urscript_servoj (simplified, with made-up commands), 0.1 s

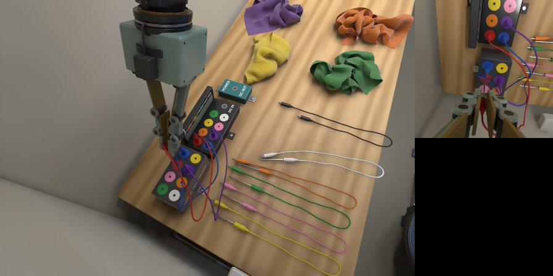R joints -9 64 49 -153 -65 88, 1071 313 183, 0 42 -91, -100 0 0, 10. Torso joints 183. Base. Camera 825 453 615, 34 -36 -87, -87 -47 -14
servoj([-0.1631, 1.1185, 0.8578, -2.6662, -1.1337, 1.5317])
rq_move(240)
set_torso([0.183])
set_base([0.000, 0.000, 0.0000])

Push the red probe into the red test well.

servoj([-0.1641, 1.1266, 0.8474, -2.6687, -1.1428, 1.5383])
rq_move(255)
set_base([0.000, 0.000, -0.0003])
